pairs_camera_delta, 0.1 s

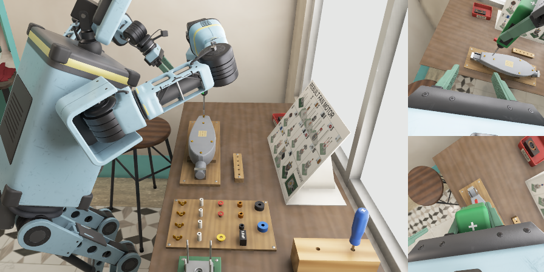R 4 -232 1348, 11 67 74, 95 16 -28, 42. L -134 -261 1404, 63 66 40, 2 50 -87, 75. Base. Camera 716, 0 -87 -49

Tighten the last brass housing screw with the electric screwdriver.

R: position x=+1 y=-11 z=+23 rotation rx=+0.0 ry=+1.6 rz=+0.6 grip=-10 | L: position x=+0 y=+0 z=+0 | base forward=+0 left=+0 turn_left=+0.0
